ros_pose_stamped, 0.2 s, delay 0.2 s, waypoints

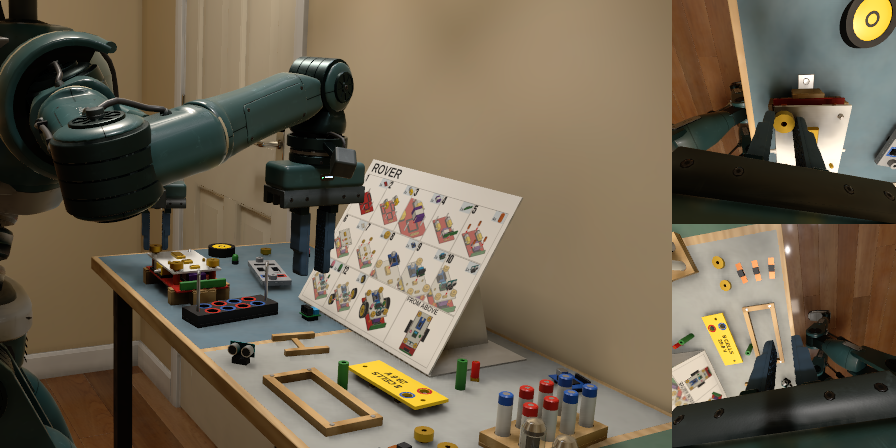R 279 -420 220, 0 0 -100, -100 -10 0, 19. L 315 300 79, 0 0 -100, 97 -24 0, 24. Base. Camera -180 -1287 471, 48 85 -20, 87 -48 5
right_pose: {position: {x: 0.2792, y: -0.4204, z: 0.2203}, orientation: {x: -0.740, y: 0.672, z: 0.001, w: 0.002}}
right_gripper: {position: 0.0195}
left_pose: {position: {x: 0.3151, y: 0.2996, z: 0.0790}, orientation: {x: -0.788, y: -0.616, z: 0.002, w: 0.000}}
left_gripper: {position: 0.0236}
base: {forward: 0.0000, left: 0.0000, turn_left: 0.000}

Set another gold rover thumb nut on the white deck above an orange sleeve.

right_pose: {position: {x: 0.2794, y: -0.4203, z: 0.2204}, orientation: {x: -0.740, y: 0.672, z: 0.001, w: 0.002}}
left_pose: {position: {x: 0.3161, y: 0.2999, z: 0.0780}, orientation: {x: -0.984, y: -0.179, z: 0.002, w: -0.003}}
left_gripper: {position: 0.0000}
base: {forward: 0.0004, left: 0.0002, turn_left: 0.000}
